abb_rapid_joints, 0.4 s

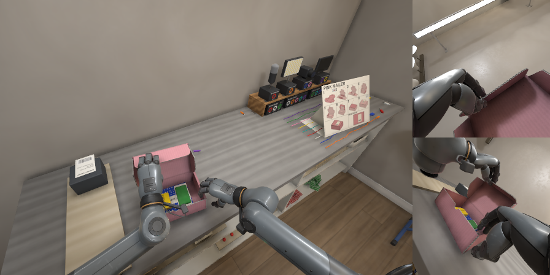R joints -17 37 -24 127 35 -31 -11, 463 -135 877, 35 27 -90, 70 57 44, 40, tips 16 19 124, 26 75 125, 6 75 124, -15 75 121. L joints 23 34 -63 97 -78 -66 111, 573 28 1019, 93 -2 -35, -35 1 -94, 0, tips 16 -40 123, 24 -55 124, 6 -55 126, -13 -54 122. Torso joints 711. Base. Camera 126 -25 1476, 73 -22 -65, -29 -96 0
T_ROB_R: MoveAbsJ [-16.9,36.7,-23.5,126.7,35.1,-31.2,-11.4], vmax, fine, tool0;
T_ROB_R: g_MoveTo 39.6;
T_ROB_R: Set_thumb [16.4,18.8,123.6];
T_ROB_R: Set_index [26.1,74.6,124.7];
T_ROB_R: Set_middle [5.6,75.2,124.5];
T_ROB_R: Set_ring [-15.1,75.0,120.7];
T_ROB_L: MoveAbsJ [23.4,33.9,-63.0,97.3,-77.5,-65.8,111.2], vmax, fine, tool0;
T_ROB_L: g_MoveTo 0.0;
T_ROB_L: Set_thumb [16.2,-40.0,123.3];
T_ROB_L: Set_index [24.2,-54.7,124.4];
T_ROB_L: Set_middle [5.6,-55.2,125.8];
T_ROB_L: Set_ring [-13.1,-53.6,121.8];
Set_torso [711.0];
Set_base [0.0,0.0,0.0];

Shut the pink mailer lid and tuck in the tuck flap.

T_ROB_R: MoveAbsJ [-16.0,36.2,-24.0,125.0,34.8,-32.5,-11.0], vmax, fine, tool0;
T_ROB_R: g_MoveTo 39.3;
T_ROB_R: Set_thumb [16.5,18.7,123.6];
T_ROB_R: Set_index [25.8,74.5,124.7];
T_ROB_R: Set_middle [5.6,73.1,126.0];
T_ROB_R: Set_ring [-14.9,74.3,120.7];
T_ROB_L: MoveAbsJ [18.2,35.5,-65.6,106.0,-77.7,-69.3,105.8], vmax, fine, tool0;
T_ROB_L: g_MoveTo 0.1;
T_ROB_L: Set_thumb [20.4,-68.1,110.1];
T_ROB_L: Set_index [23.2,-41.3,118.9];
T_ROB_L: Set_middle [5.6,-43.0,120.1];
T_ROB_L: Set_ring [-13.1,-47.1,119.8];
